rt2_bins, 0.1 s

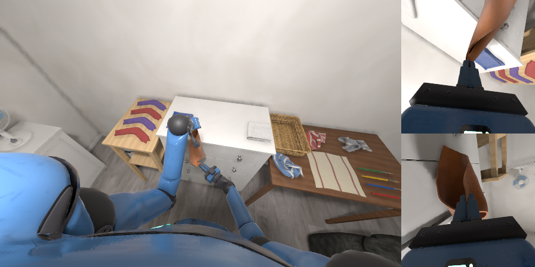R 484 84 288, 55 81 -20, -83 56 0, 7. L 538 139 607, 65 -4 -75, -32 89 -32, 2. Base. Head 11 52. Camera 104 15 1117, 61 12 -78, 20 -98 0

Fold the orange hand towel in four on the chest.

0 127 127 127 126 130 127 255 128 128 127 120 131 138 255 128 128 128 128 128
